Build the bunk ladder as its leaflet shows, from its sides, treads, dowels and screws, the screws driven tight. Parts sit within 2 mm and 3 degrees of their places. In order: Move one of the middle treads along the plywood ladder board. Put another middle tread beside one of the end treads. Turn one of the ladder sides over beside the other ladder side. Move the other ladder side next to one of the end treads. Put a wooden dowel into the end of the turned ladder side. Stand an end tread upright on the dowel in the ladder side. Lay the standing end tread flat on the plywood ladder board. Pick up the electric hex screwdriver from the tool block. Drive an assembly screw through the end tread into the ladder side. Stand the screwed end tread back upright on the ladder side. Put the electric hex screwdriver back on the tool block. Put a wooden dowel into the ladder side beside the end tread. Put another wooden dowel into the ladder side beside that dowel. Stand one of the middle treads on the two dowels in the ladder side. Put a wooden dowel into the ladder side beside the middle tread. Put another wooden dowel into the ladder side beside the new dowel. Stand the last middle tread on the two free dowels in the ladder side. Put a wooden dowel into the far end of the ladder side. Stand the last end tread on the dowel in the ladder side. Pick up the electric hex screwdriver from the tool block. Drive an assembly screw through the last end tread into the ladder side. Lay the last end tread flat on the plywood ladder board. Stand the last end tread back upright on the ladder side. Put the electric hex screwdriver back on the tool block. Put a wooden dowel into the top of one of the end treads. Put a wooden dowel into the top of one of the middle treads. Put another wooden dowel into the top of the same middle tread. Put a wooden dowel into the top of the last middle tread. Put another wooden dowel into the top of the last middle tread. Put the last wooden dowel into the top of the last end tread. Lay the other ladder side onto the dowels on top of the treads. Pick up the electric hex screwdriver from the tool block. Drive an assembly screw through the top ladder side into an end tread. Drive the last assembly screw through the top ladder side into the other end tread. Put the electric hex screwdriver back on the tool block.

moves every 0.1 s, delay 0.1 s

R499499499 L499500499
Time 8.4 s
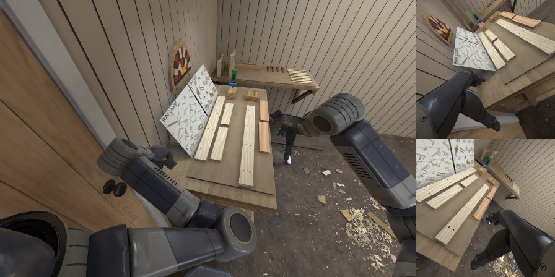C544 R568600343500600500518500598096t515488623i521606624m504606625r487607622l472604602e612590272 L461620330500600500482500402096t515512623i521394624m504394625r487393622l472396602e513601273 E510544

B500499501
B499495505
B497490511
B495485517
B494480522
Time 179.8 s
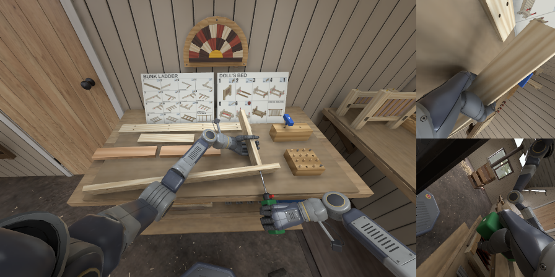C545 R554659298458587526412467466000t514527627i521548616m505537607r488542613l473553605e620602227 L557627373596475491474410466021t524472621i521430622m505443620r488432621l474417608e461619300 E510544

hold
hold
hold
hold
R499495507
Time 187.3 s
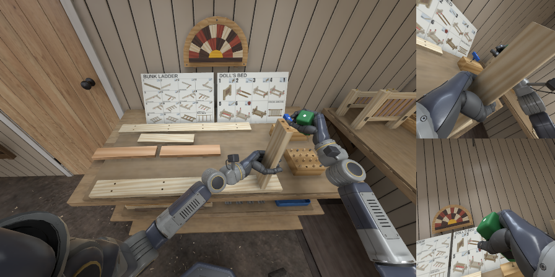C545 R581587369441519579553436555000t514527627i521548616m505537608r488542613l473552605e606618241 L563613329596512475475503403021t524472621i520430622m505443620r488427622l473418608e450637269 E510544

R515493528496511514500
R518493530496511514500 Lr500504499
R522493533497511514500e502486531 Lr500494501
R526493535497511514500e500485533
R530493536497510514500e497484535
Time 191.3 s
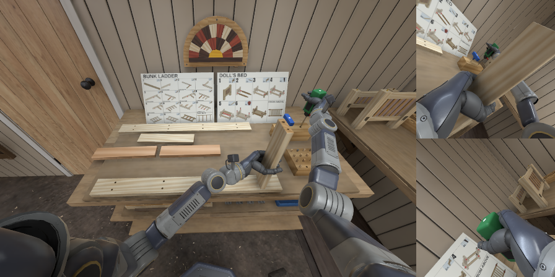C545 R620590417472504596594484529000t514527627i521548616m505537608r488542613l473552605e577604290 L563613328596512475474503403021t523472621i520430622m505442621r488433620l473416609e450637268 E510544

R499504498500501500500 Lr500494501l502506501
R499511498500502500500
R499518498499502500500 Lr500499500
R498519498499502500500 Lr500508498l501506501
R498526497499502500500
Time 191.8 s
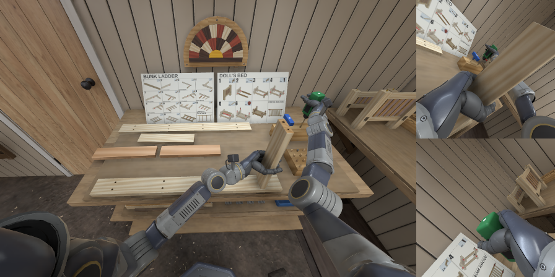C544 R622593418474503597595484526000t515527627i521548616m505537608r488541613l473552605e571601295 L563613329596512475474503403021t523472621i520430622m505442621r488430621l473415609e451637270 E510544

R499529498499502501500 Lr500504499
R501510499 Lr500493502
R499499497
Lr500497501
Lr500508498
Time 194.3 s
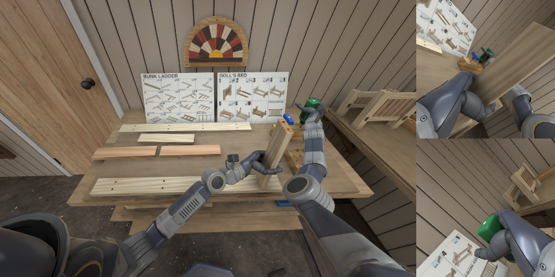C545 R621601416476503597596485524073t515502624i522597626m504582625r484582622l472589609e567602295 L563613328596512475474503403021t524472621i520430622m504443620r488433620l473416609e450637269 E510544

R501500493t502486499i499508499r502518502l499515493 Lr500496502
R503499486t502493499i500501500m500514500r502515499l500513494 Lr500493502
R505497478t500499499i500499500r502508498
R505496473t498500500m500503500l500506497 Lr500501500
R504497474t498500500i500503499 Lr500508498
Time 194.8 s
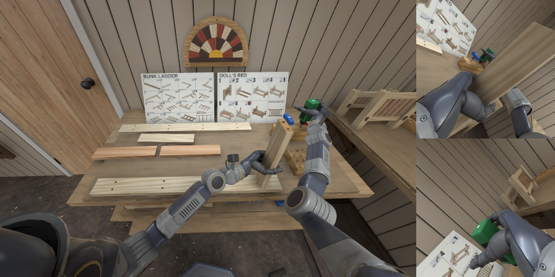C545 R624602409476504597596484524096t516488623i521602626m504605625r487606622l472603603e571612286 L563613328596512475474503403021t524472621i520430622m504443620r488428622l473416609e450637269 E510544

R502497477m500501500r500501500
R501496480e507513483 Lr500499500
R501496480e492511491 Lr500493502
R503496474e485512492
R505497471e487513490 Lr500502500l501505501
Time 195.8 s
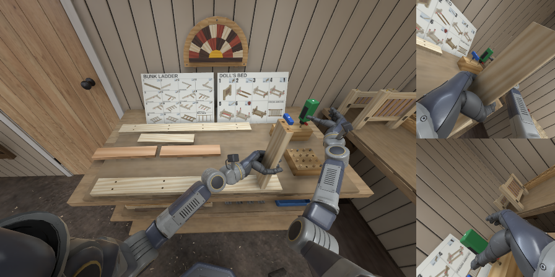C545 R628601391476504597596485524096t515488623i521604625m504606625r488607622l472604602e570624274 L563613328596512475474503403021t524472621i520430622m504443620r488429621l473415609e450637269 E510544

L499499499r500507498
R499498498
hold
Lr500496502
Lr500493502
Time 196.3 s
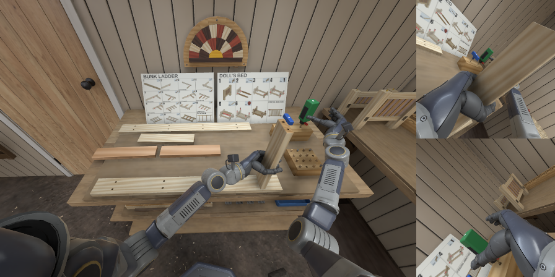C545 R628601391476504597596485524096t515488623i521604625m504606625r488607622l472604602e570624274 L563614328596512475474503403021t524472621i520430622m504443620r488434620l473415609e450637269 E510544

Rm500496500
Ri498502499m500479496r500484502l500496502 Lr500501500
Ri495501499m500452481r500457492l502473506 Lt502455476r500508498
Ri495501499m502445458r502437465l506442492
Rm502461455r502451446l507440463 Lr500499500
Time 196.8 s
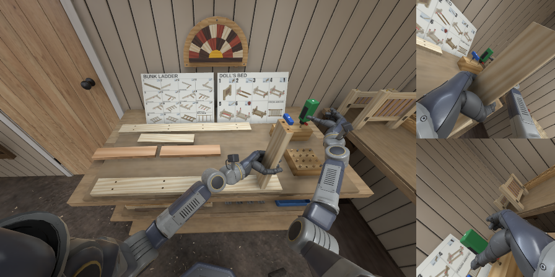C545 R628601391476504597596485524078t515488623i517602625m504559607r488563613l474575609e570624274 L563614328596512475474503403021t524472621i520430622m504443620r488434620l473415609e450637269 E510544

Rm502484469r502477454l505464452 Lr500493502
Rl501492465
Rm500499495l500500488 Lr500502500
Rt500502501i499498501r500500498l500501496 Lt501461481i500517497m500502499r500506498l500504501
R498499498499499498500t500510501i499489500 Lt500482495i500507499m500501500r500503499l500502500
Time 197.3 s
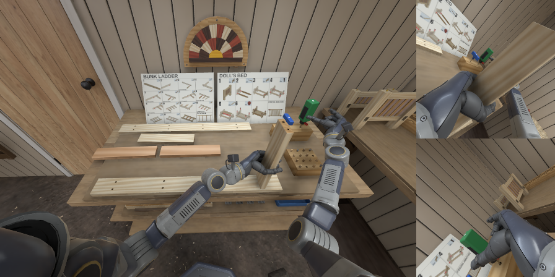C545 R628601391476504597596485524069t515488623i516602625m506543574r490540567l479538562e570624274 L563614328596512475474503403021t524472621i520430622m504443620r488431621l473415609e450637269 E510544

R497500497498497496500t500511501i499489500 Lt500501500i500499500m500499500r500497501l500499500
R497502495496494493500t500513501i500489500 Lt500501500i500498500m500498500r500494501l501498500
R497504493494491490500i500489500 Lt501501499i500497500m500497500r500494501l501497500
R496505493493490488500i500488500 Lt501501500i500497501m500496501r500494500l501499501
R496506493493489488500t500503498i500489500 Lt498510502i501488502m500481503r500489500l500492498
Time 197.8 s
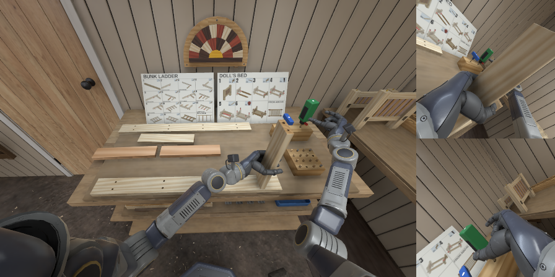C545 R626604388466516593589474537044t515504625i515582626m506543574r490540566l478539560e575625271 L563613329596511475474503403030t523478621i520426622m504440620r488425622l473411608e450637269 E510544

R496506493492489487500t500507499i500489500 Lt494523503i501477503m500475505r500482500l499486495
R496505493492489487500t500510500i500488500 Lt491534500i501470500m500468504r500479500l500487494
R495505493492489487500t500511500i500487500 Lt494525500i500482501m500473502r500483499l499489494
R495506493492489487500t500511500i500494500 Lt497511500i500493500r500488499l499496498
R496506493492489487500t500510500i500494500 L499500500i500502501
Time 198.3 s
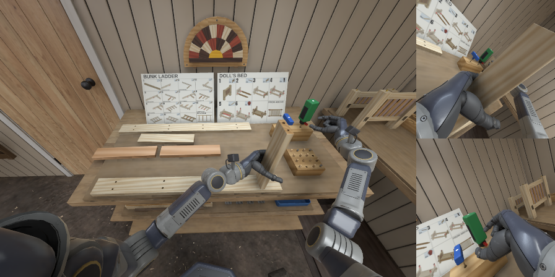C544 R624608385455539580571462559024t515516625i515566626m506543574r490540566l478539560e582622270 L563613329596512475474503403096t515511623i521396625m504401626r488400621l472395602e450637269 E510544

R496506493492489487500t500510500 Lr500497500l500502501
R495505493492489487500t500511500 L499500499m500499500l500503502
R494506494492489487500t501510498i502489497r500500499l501500499
R495505494493489487500t500501500i500500499l501500500 Li500499500
R494506494492489487500t500502500i500502500
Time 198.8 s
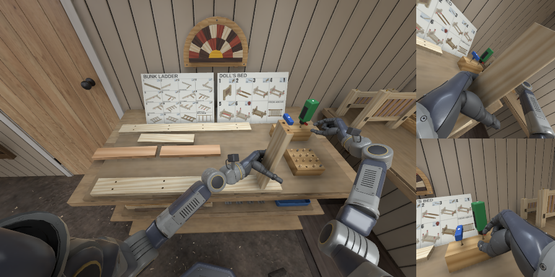C544 R622613381452561563547457577006t516530624i516558624m506543574r490540566l479539559e589618271 L563614329596512475474503403096t515509624i521398625m504398626r488397621l472398603e450637269 E510544

R495506493492489487500
R494506493492489488500
R494506494492489488500 L498499500
R494506494492489487500 L497499500
R493506494492489487500 L491498501
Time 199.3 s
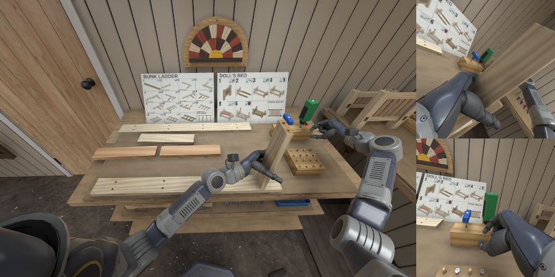C544 R619618377458580543519462590008t516530624i516563625m506543574r490540566l479539560e595613273 L562614329596512475474503403096t515509624i521397625m504398626r488397621l472398603e450637269 E510544

R493506494492489487500 L484497503
R494506494492489487500 L476497506
R494507493492489487500 L471496507
R493506494493489487500 L469495507
R493507494493490487500 L469494506500501501500
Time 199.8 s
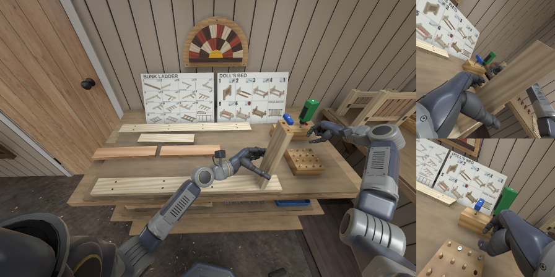C544 R617623373475594521489476596008t516530624i516563625m506543574r490540566l479539560e598607275 L548612333596512475474503403096t515509624i521397625m504398626r488397621l472398603e447638264 E510544

R493507494492490487500 L465494502499501504500
R493507493492489487500 L460492498498502507500
R492507493492489487500 L454490493497503512500
R492507494492490488500 L450489490496504515500
R494505495494492490500 L448489490497503517500
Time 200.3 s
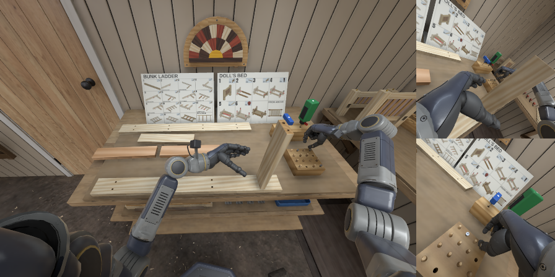C544 R615628370494600504469494595008t516530624i516563625m506543574r490540566l479539560e599604278 L528608331592526470471494404096t515509624i521397625m504398626r488397621l472398603e445639261 E510544

R496503496496494493500 L448490492498503518500e483494523
R497502497498496496500 L449490494498504518500e478490530
L448491495499504518500
L448491496500504518500
L449492497501504518500
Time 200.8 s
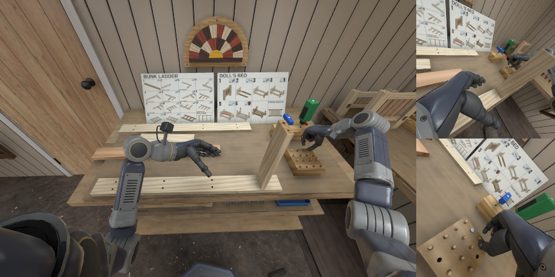C545 R614629369501600501463500593008t516530624i516563625m506543574r490540566l479539560e599603278 L499605327577554465470482406096t515509624i521397625m504398626r488397621l472398603e435634274 E510544

L449493497502505518500e468480525
L449495496502505518500e457476518
L448496495503505518500e449472509
L448498493504505518500e447469500
L448499492505505518500e449469490
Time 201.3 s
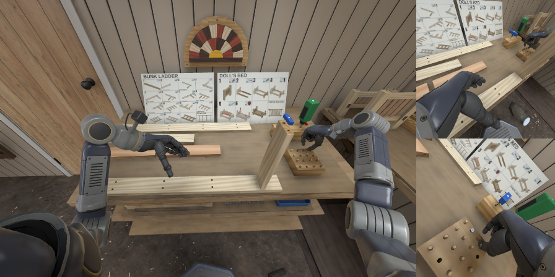C545 R614629368500600501463500593008t516530624i516563625m506543574r490540566l479539560e599603278 L471603325552577463470476408096t515509624i521397625m504398626r488397621l472398603e412621280 E510544

L449501491505505517500e452468482
L450502490506505516500e455468473
R500500499 L450504490507505516500e460470466
L450505491508505515500e473480465
L451507493509505514500e487493467
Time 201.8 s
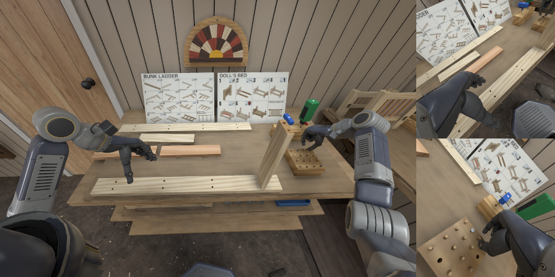C544 R614629369500600501463500593008t516530624i516563625m506543574r490540566l479539560e599603278 L439606320520594472468479408096t515509624i521397625m504398626r488397621l472398603e391606264 E510544

L452509498511504513500e497503469
L452510503513503512500e503509471
L456510511514502510500e506512476
L461510517514500508500e508512482
L472508517511500505500
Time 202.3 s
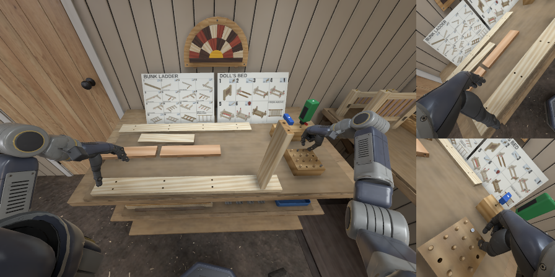C544 R614629369500600501463500593008t516530624i516563625m506543574r490540566l479539560e599603278 L417612325503600492468494406096t515509624i521397625m504398626r488397621l472398603e392611250 E510544

L483506513508500503500
L492503507505499502500
hold
hold
hold
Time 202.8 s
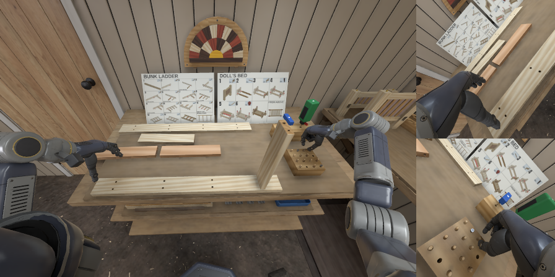C544 R614629369500600501463500593008t516530624i516563625m506543574r490540566l479539560e599603278 L412614329499600500468500405096t515509624i521397625m504398626r488397621l472398603e394613248 E510544

L500499499
R500500500 L501499499
R501501500 L502499499
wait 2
R500499499500500500500 L500500499
hold
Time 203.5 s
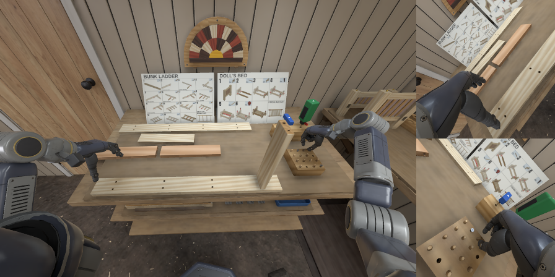C544 R614630369500600500463500593008t516530624i516563625m506543574r490540566l479539560e599603278 L412614330499600500468500405096t515509624i521397625m504398626r488397621l472398603e394613248 E510544

R500501499
R500505499
R500509498
R500511498
R500510499499501500500
R500506499
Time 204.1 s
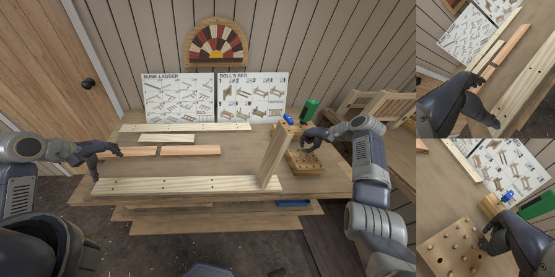C544 R615634369500600500463500593008t516530624i516563625m506543574r490540566l479539560e599604278 L412614330500600500468500405096t515509624i521397625m504398626r488397621l472398603e394613248 E510544

R500501499500500500500
hold
hold
Rt499505500i500496500
hold
Ri500495500
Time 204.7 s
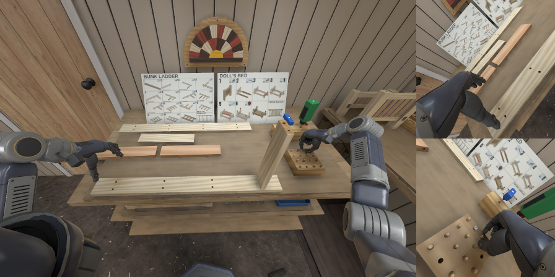C544 R615635369500600500463500593004t515533624i516562626m506543574r490540566l479539560e599604278 L412614330499600500468500405096t515509624i521397625m504398626r488397621l472398603e394613248 E510544

Rt500505500i500500499
Rt500504500
Rt500504500
Rt500505500
R500500499t500505500i499502501
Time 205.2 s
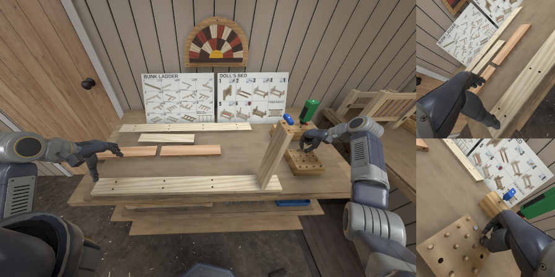C544 R615635369500600500463500593000t515538625i516561625m506543574r490540566l479539560e598604278 L412614330499600500468500405096t515509624i521397625m504398626r488397621l472398603e394613249 E510544

Rt500502499i499501500
Rt501505498i501496499m500500499r500501499l500500499
Rt501506497i501494498m500500497r500500497l500500497
Rt501507498i501494499
Ri500496499m500500497r500500497
Rm500500497r500500497l501501498
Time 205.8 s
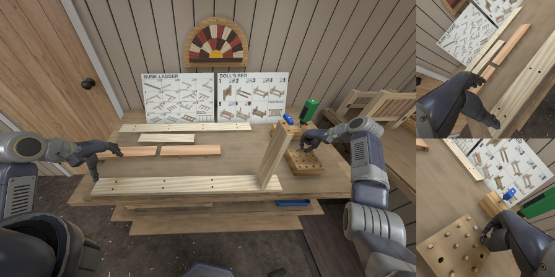C544 R615635369500600500463500593000t515540624i516559625m506544571r490540563l479539557e598604278 L412614330499600500468500405096t515509624i521397625m504398626r488397621l472398603e394613249 E510544

Rm500500497l501501498
Rm500500497r500500497l501501498
Rm500500497l500500498
hold
R500499500m500500497r500501498l500501498
R500495500
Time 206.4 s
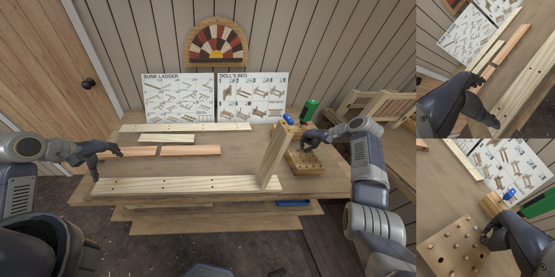C544 R615635369500600500463501593000t515540624i516559625m506544566r490540559l479540553e599604278 L412614330499600500468500405096t515509624i521397625m504398626r488397621l472398603e394613249 E510544

R500490499
R500484499t500505498i500497499r500502499
R500479498t500503499i500499500m500500501r500501501l500500501
R499476498m500500502l500499501
R498473497501501501500r500500502l500499502e506491501
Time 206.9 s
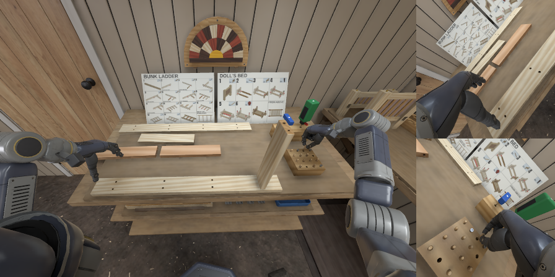C544 R614626369500600500463500593000t515541624i516561625m506544566r490542558l478541553e600601279 L412614330499600500468500405096t515509624i521397625m504398626r488397621l472398603e394613248 E510544

R493470493503502504500i500496499m500500502
R486468487505504507500
R478465482507506510500
R472463479508506511500r500499501
R469461481508505510500t500503499
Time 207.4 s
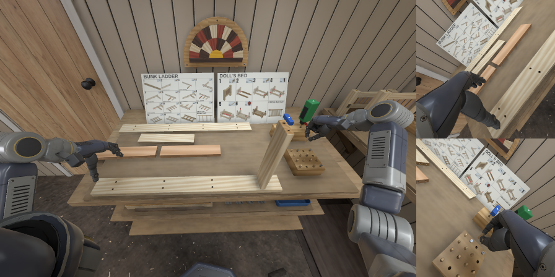C544 R605608362487599511472486595000t515541624i516560625m506544567r490542560l478540554e600606275 L412614330499600500468500405096t515509624i521397625m504398626r488397621l472398603e394613248 E510544

R467460485508504508500t501504499i501496499
R466459489507503505500t501505499i501495499m500500499r500501499
R465458493507501502500t501506498i501494498l500500499
R464458497507499499500t500506498m500501498r500501498l500501498
R463460499506498496500t500505498
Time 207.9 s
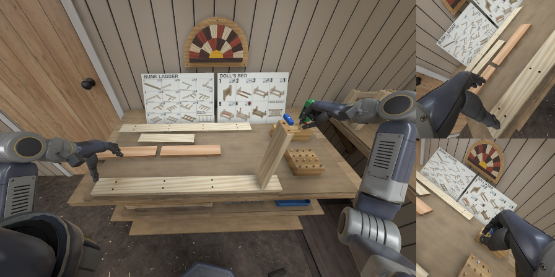C544 R586586358482595525477471593000t515543624i516558624m506544566r490542559l478541554e596607277 L412614330499600500468500405096t515509624i521397625m504398626r488397621l472398603e394613249 E510544

R460462501505497492500t500502499i500499500l501500500e498480518
R458464502506496489500t500501500m500500501r500500501e497477520
R458470502506496488500t500499501i500501501m500499509r500498508l501498507e494478520
R474483500503497493500i500499501
R492495499i500498501l500499505
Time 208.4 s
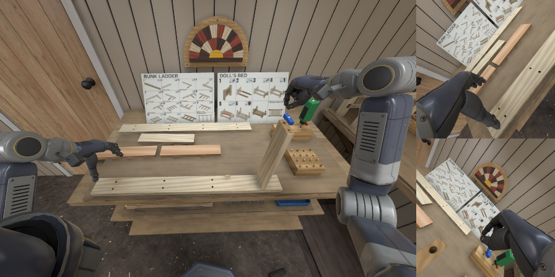C544 R566569359496594533466467588000t515543624i516558625m506543572r491540565l479539558e595596287 L413613330500600500468500405096t515509624i521397625m504398626r488397621l472398603e395613249 E510544

Ri500496500
Ri500495500
Ri501494500
Rt500502499i500497499
Rt500507498i501493497m500500498r500500498l500500498
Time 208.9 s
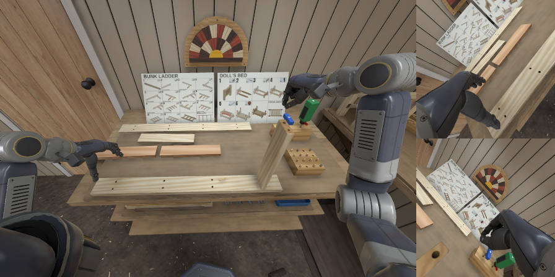C544 R566569359495594533466467588000t515542624i516554626m506544574r490540566l479539560e594596287 L412613330499600500468500405096t515509624i521397625m504398626r488397621l472398603e394613249 E510544

Rt501506498i501495498m500500497r500500497
R501499499r500500498
R500495499t500501499i500499499
R500490498t500493501i499505500m500500501r500500501l500500501
R500483498t500488500i499510500m500500503r500500502l500500502
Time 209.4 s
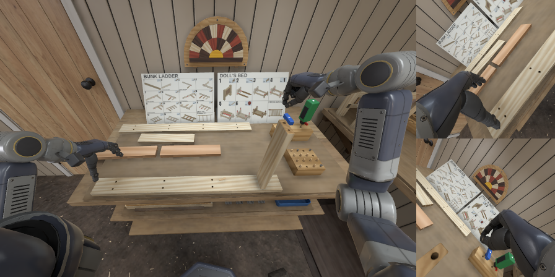C544 R566567359495594533466467588000t515541624i516555625m506544572r490540564l479539558e594595287 L412613330500600500468500405096t515509624i521397625m504398626r488397621l472398603e394613249 E510544

R501478499t500488500m500500502
R501480499m500500502
R500487498
R500493498
hold
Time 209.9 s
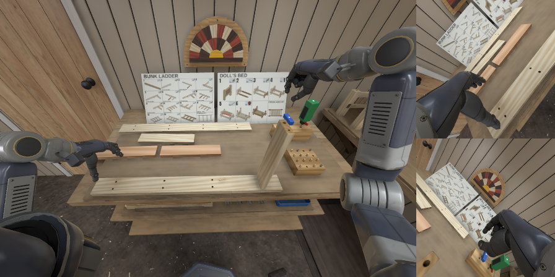C544 R566559359495594533466467588009t515530624i516564626m506544575r490540566l478539560e595588290 L412613330500600500468500405096t515509624i521397625m504398626r488397621l472398603e394613249 E510544

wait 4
R501500499
hold
hold
hold
Rt500499500i499502500
Rt500491502i499512502
Rt500477503i499526502
Rt500466500i500535499
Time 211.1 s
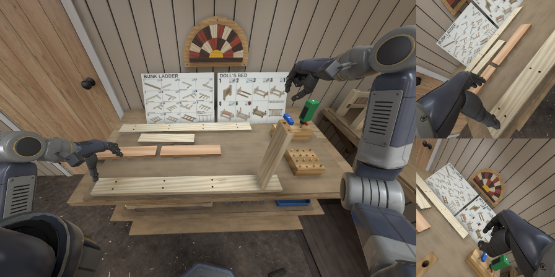C544 R566559359495594533466467588017t515525625i515570627m506544575r490540566l478539560e595588290 L412613330500600500468500405096t515509624i521397625m504398626r488397621l472398603e394613249 E510544

Rt501467497i501530496
hold
hold
Rt500497499
hold
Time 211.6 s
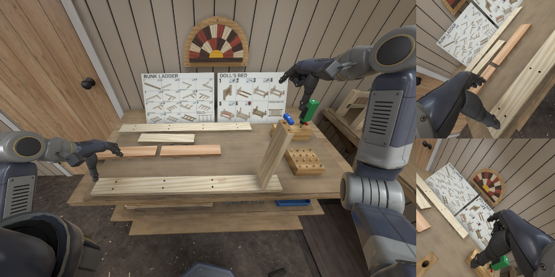C544 R566559359495594533466467588071t516488623i515605624m506544575r490540566l478539560e595588290 L412613330500600500468500405096t515509624i521397625m504398626r488397621l472398603e394613249 E510544

hold
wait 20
R495497498499501501500t500509502i500489502
R488495497498503503500t500516501i500482498
R476497495498506504500t500515499i500484497
R465501493497508504500t499511495i499488488
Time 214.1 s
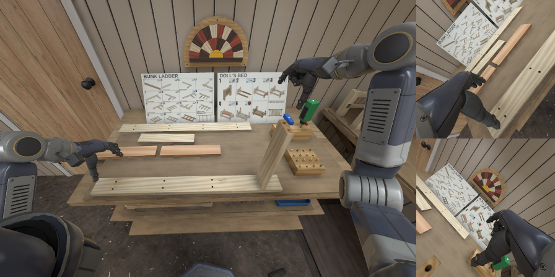C544 R563558359494595531470468590053t516499625i515591624m506544575r490540566l478539560e592587292 L412613330499600500468500405096t515509624i521397625m504398626r488397621l472398603e394613249 E510544

R458509491497508504500t499509489i500488484
R457517489497508502500t500511484i501489487
R459524487497508500500t501510487i502490494
R462529486498507500500t501512492i501491499
R464532484499505499500t501510497i501490500e485518498
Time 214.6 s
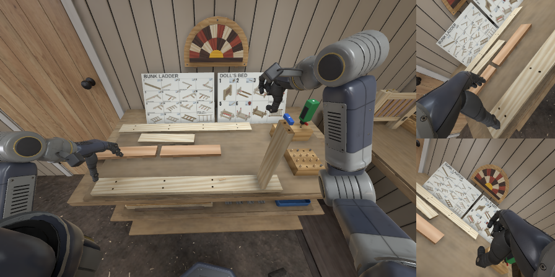C544 R541567354495596527485472595027t516516608i517573608m506544575r490540566l478539560e582592296 L412613330500600500468500405096t515509624i521397625m504398626r488397621l472398603e394613249 E510544

R467534483498504499500t502511499i501495500e487518497
R470535482498504498500t501504500i500499500
R472537482498503498500t500498499i501498499m500500498r500500499l501500499
R475538482498502498500t499497500i500498500m500500499r499500500l501500500
R478540482497502497500t500502500
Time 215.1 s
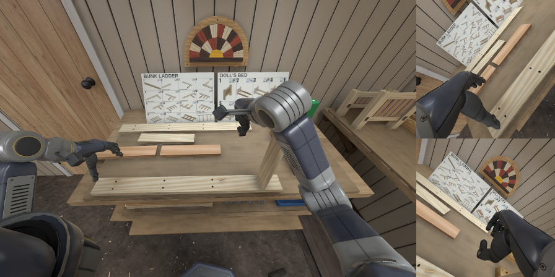C544 R522588344500597524492476597016t517524606i518565607m506544573r490540565l479539559e575603292 L413613330500600500468500405096t515509624i521397625m504398626r488397621l472398603e394613249 E510544

R481542482497502496500m500500501r500500501
R484544483496502496500t501504500
R488546485495501495500t500501499i500498499e497519485
R493547487495501494500t500502498i501496498m500500498r500500498l500500498e500517484
R498547490494502493500t500500499i500499500m499500500r499500500l499500500e500516484
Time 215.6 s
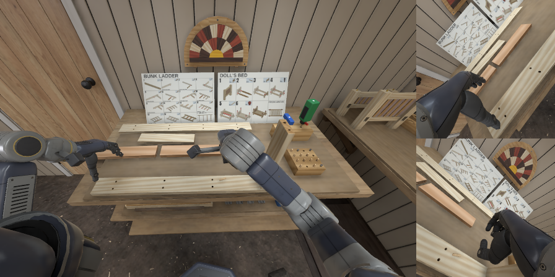C544 R515610336508598518493483598011t517528606i518564608m506544574r490540566l479539560e571615285 L413613330500600500468500405096t515509624i521397625m504398626r488397621l472398603e395613249 E510544

R502548494493502492500t500502499i500498499m500500499r500500499l500500499e500514486
R506546498492502491500t500501501i499502501m500500501r500500501l500500501
R508541501492502492500m500500501
R507529501494502494500t500500501
R506517501496501496500i500501500
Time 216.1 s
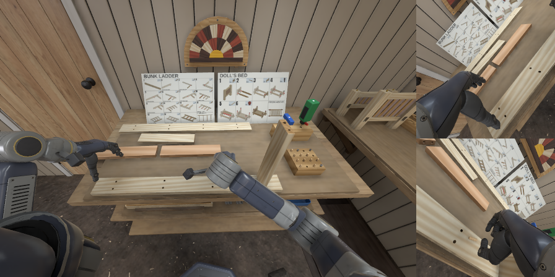C544 R517635334523597503495498600009t517530606i518564608m506543574r490540566l478539559e571620279 L413613330500600500468500405096t515509624i521397625m504398626r488397621l472398603e395613249 E510544

R503507500
hold
hold
R501499499
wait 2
R501502499501495502500
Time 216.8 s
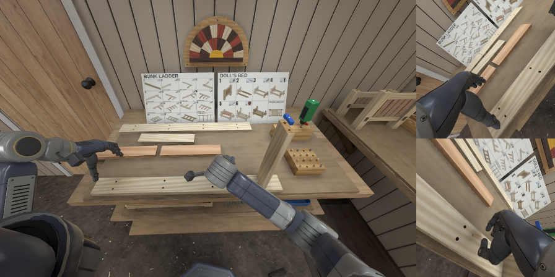C544 R518638335526597501496500600009t517530606i518565608m506543574r490540566l478539560e571621278 L413613330500600500468500405096t515509624i521397625m504398626r488397621l472398603e395613249 E510544

R500505498501490504500
R500507498501488505500
R500507498501487505500
R500506498501487505500
R500506498501488505500e512505485
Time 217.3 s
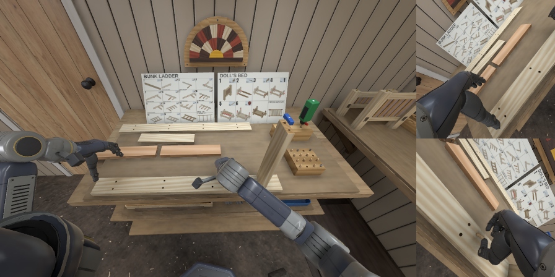C544 R517641334517598507475497597009t517530606i518565608m506543574r490540566l478539560e577625270 L413613330500600500468500405096t515509624i521397625m504398626r488397621l472398603e394613249 E510544

R500507499501493503500
R501507499
R501506499
R501505499
R501504499
